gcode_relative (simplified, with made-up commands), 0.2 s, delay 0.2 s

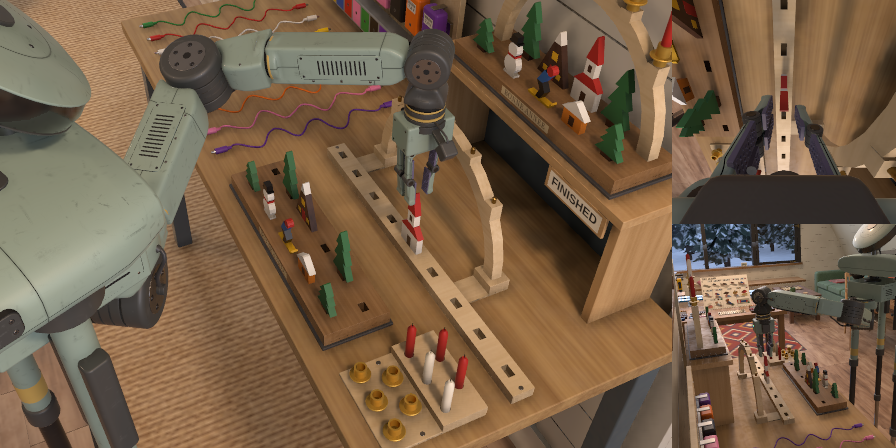R 729 -122 160, 1 0 -100, 93 -37 1, 28. Base. Camera -88 -684 1004, 53 49 -69, 68 -73 1

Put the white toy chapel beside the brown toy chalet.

G91 G1 X-0.3 Y0.6 Z-30.8 A0.0 B0.0 C0.0 S19.0
